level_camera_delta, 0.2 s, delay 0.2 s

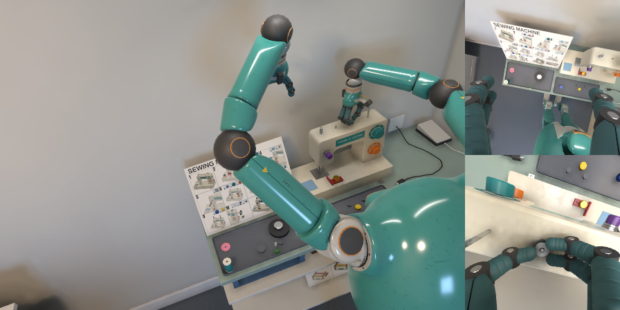R 343 856 1092, 2 100 -1, -79 1 -61, 11, tips 0 -16 130, 12 12 131, -12 12 131. L 19 534 828, -14 96 24, 90 2 43, 126, tips 0 75 145, 12 -74 147, -12 -74 147. Base. Camera 1136, -11 65 75, 99 17 0

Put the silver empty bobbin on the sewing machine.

R500501500500500500504t500497500i500503500m500502500 L500500500 B500500500
